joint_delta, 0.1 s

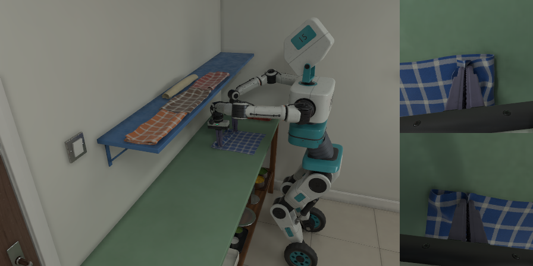R joints 94 15 -110 70 103 -76 -43, 527 -84 15, -6 0 -100, -99 -10 6, 3. L joints 94 23 -110 71 103 -76 -40, 540 153 16, -7 -1 -100, 99 9 -7, 3. Torso joints 297. Base. Camera -184 1813 999, 41 -79 -44, -89 -45 -4

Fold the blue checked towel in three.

R499500499499499501499502 L498498499498498501501502
